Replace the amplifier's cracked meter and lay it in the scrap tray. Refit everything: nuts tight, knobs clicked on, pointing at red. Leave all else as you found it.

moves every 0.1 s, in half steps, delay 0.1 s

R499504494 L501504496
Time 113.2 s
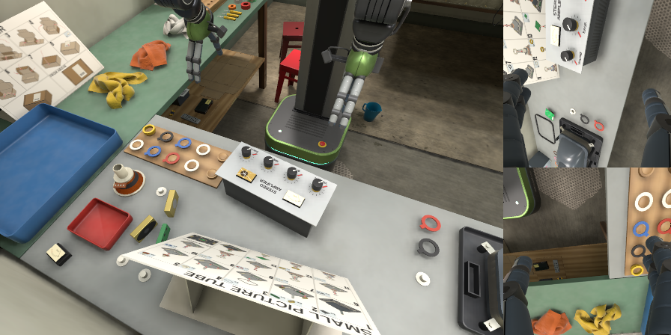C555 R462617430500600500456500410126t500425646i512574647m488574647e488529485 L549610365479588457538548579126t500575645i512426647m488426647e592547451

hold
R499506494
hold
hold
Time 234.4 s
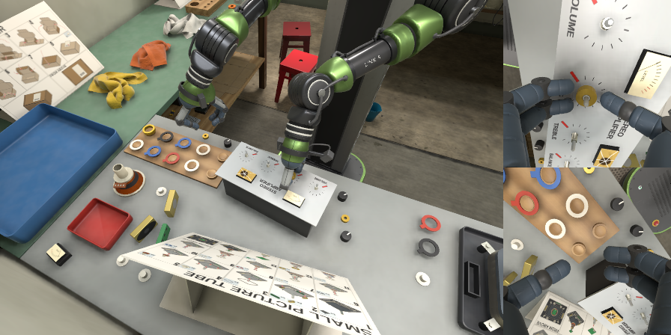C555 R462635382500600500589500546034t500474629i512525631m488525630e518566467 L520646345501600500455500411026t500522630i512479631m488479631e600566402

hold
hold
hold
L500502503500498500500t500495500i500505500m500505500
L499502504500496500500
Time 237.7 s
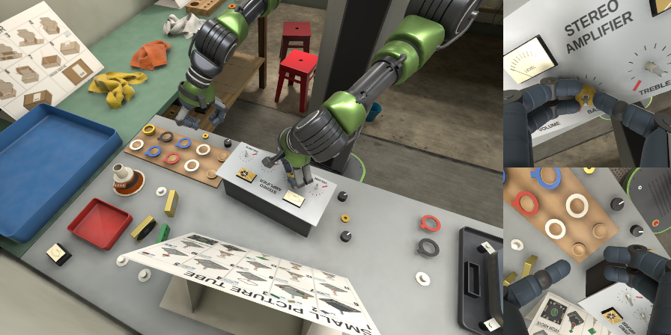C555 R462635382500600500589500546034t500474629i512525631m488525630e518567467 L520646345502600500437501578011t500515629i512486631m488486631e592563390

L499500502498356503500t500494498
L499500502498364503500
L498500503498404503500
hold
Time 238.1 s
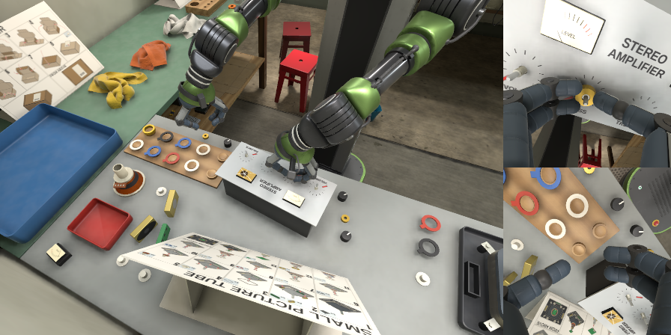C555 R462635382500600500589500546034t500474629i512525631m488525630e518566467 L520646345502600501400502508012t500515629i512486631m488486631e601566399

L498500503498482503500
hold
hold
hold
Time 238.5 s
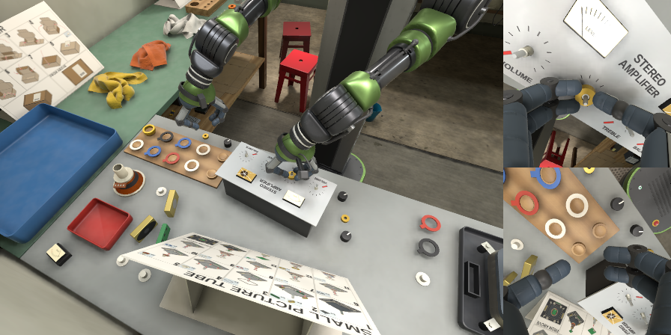C555 R462635382500600500589500546034t500474629i512525631m488525630e518566467 L520646345500600500400500494012t500514629i512486631m488486631e602566400

L500500503500502500500t500497499i500503498m500504498
L500502503500512500500t500501500i500501500m500501500
L500502503500548500500t500502500i500499500m500498500
L500502503498590499500t500503500i500497500m500497500
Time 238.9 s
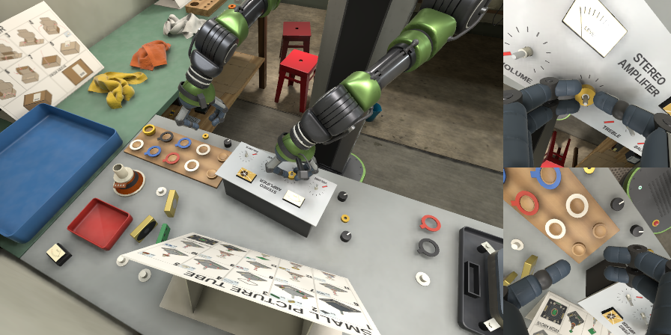C555 R462635382500600500589500546034t500474629i512525631m488525630e518566467 L520646345500600500400500502013t500516629i512486631m488486631e601566399

L499502504500622500500t500503500i500495500m500495500
L499500504500634500500t500505500i500494500m500494500
L499500504502638501500t500505500m500496500
L499498504502638501500t500503500
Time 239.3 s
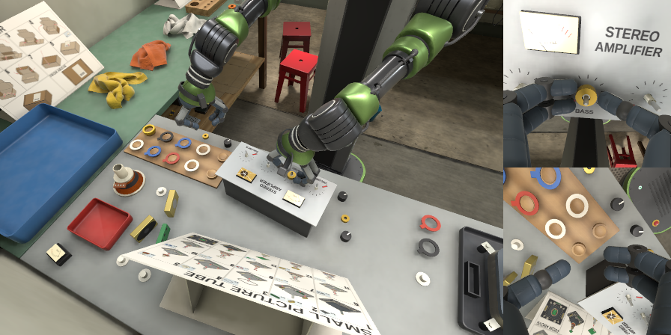C555 R462635382500600500589500546034t500474629i512525631m488525630e518567467 L520646345500600499427501569025t500521630i512480631m488480631e594563391

L500498503503638500500
L500498503501638498500
L500498503501636498500
L500500503500636497500
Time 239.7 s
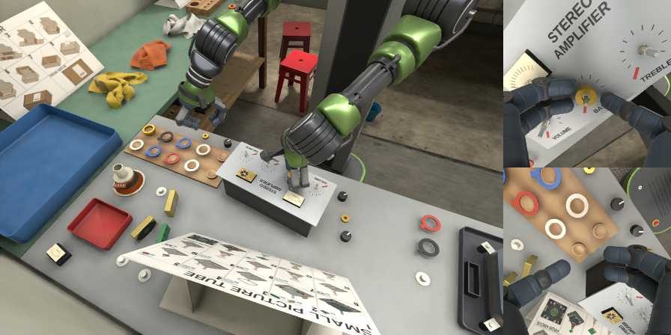C555 R462635382500600500589500546034t500474629i512525631m488525630e518566467 L520646345499600499499501600026t500523630i512479631m488479631e582558382

L500500503500638497500
L500498503500638497500
L500498503500638497500
L500498503500638497500
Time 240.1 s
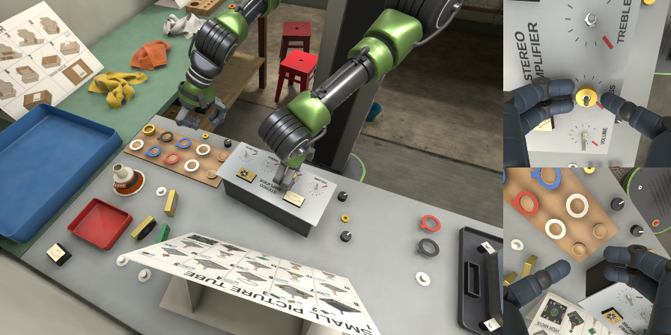C555 R462635382500600500589500546034t500474629i512525631m488525630e518566467 L521646345499600500571501570026t500523630i512479631m488479631e572554380

L500500503500638497500
L502500501498638499500
L502500501498636499500
L500500503498636499500
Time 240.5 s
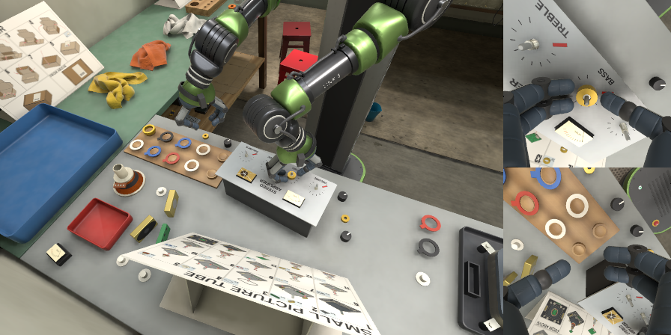C555 R462635382500600500589500546034t500474629i512525631m488525630e518566467 L521646345499600501600501497026t500523630i512479631m488479631e572555386

L500500503498638499500
L499500502497638500500
L499500502497638500500
L499500502499638502500
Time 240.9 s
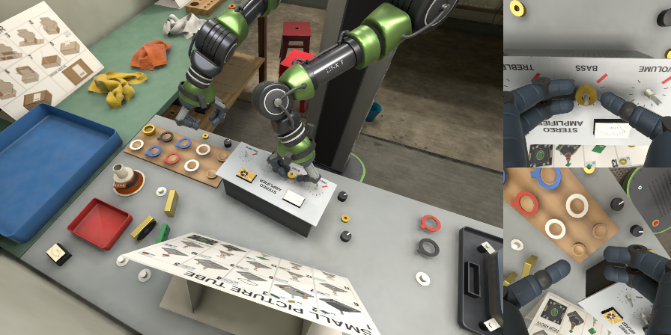C555 R462635382500600500589500546034t500474629i512525631m488525630e518566467 L521646345500600501567501426026t500523630i512479631m488479631e582561394

L499500504499638502500
L499502504499638502500
L498502503499638502500
L498500503498630503500
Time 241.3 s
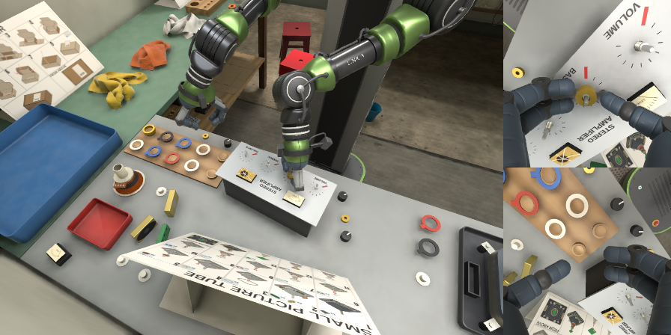C555 R462635382500600500589500546034t500474629i512525631m488525630e518566467 L521646345502600501493501400026t500523630i512479631m488479631e595565400

L497500500498592503500
hold
L496500502499516504500
hold
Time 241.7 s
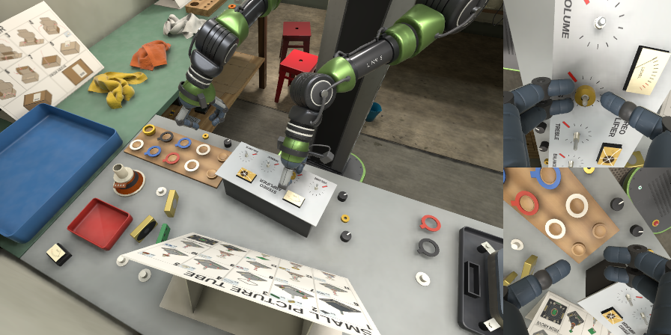C555 R462635382500600500589500546034t500474629i512525631m488525630e518566467 L520646345501600500454500411026t500523630i512479631m488479631e601566402

hold
hold
R498500493500506500500 L500502503500498500500t500495500i500506500m500505500
R495500484500514500500 L499502504500496500500
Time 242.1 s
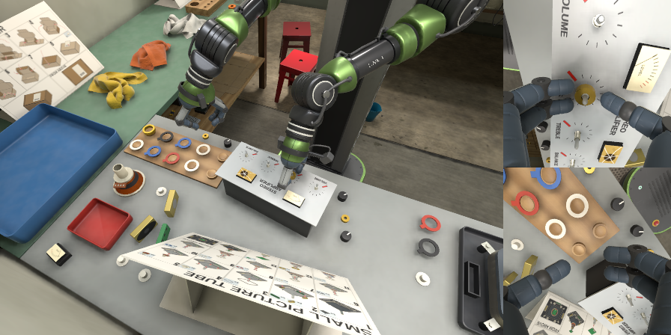C555 R462635382500600500589500545034t500474629i512525631m488525630e518567467 L520646345500600500454500411024t500521630i512480631m488480631e601566402

R489500467500526500500 L499502504500494500500t500495500i500506500m500505500
R485500456500536500500 L498502503500494500500t500495500i500506500m500506500
R481500448500542500500 L499502502500494500500t500495500i500506500m500505500
R480500443500544500500 L499502502500490500500t500500499i500501500m500503500
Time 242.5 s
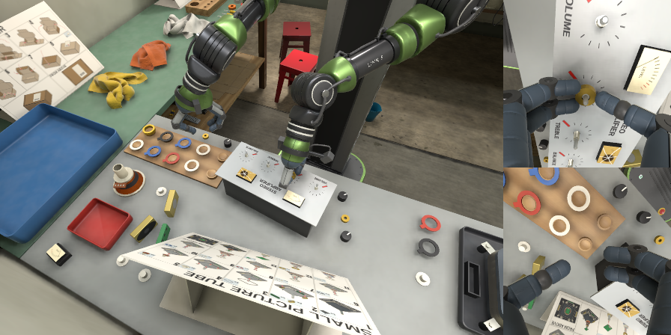C555 R460635375500600500596500528034t500474629i512525631m488525630e514566459 L520646345500600500457500410014t500516630i512485632m488485632e601566402

R481500441500544500500 L499502502500472500500t500497498i500503498m500502498
R481500441500546500500 L500502503500448500500t500495496i500505496m500504497
R480498443500546500500 L500502503501414498500t500492496i500506496m500506496
R480498443500546500500 L500500503501384498500
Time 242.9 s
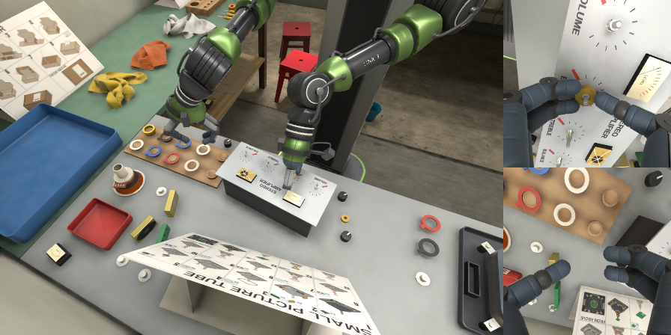C555 R457635365500600500600500502034t500474629i512525631m488525630e508564445 L521646345500600501481501402013t500516629i512486631m488486631e598565401

R480498443500546500500 L500500503498366499500t500494497i500506497
R482498444500546500500 L500500503498360499500
R482498444500546500500 L500500503498358499500
R482498444500544500500 L499500504500358497500
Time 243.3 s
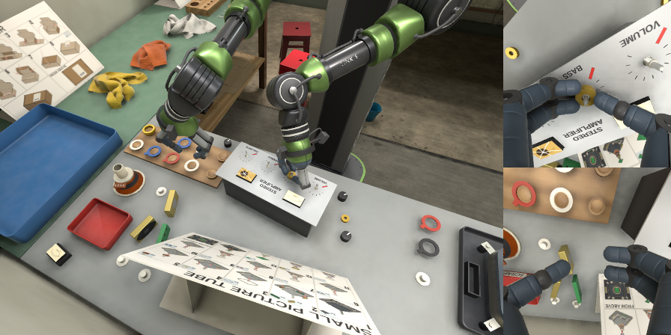C555 R453635354500600500597500475034t500474629i512525631m488525630e502558430 L521646345499600500556501417013t500516629i512485631m488486631e585562396

R482498444500542500500 L499500504500356497500
R483498450500540500500 L499500504501356498500
R487498460500534500500 L500500503501358498500
R491496476500526500500 L500500503501358498500
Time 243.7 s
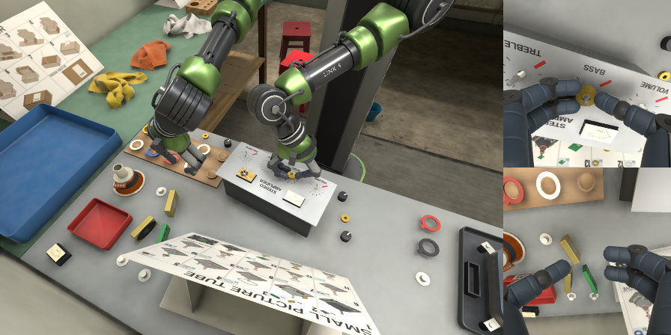C555 R451635345500600500588500453034t500474629i512525631m488525630e496549414 L521646345499600499599501486013t500516629i512486631m488486631e574556388

R496496489 L499500504501358498500
L499500504501356498500
L499500504502356501500
L499500504502356501500
